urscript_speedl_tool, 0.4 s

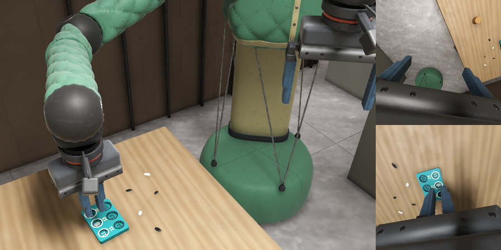R -170 551 489, 0 100 0, -84 0 -55, 14. L 214 331 514, 0 100 0, -99 0 15, 110. Camera 611, 0 60 80, 100 0 0

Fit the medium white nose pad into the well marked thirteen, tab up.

speedl(in_tool([0.000, -0.002, -0.088, 0.00, 0.00, 0.00]), a=5) # right
rq_move(163) # right
speedl(in_tool([0.000, 0.000, 0.000, 0.00, 0.00, 0.00]), a=5) # left
rq_move(0) # left
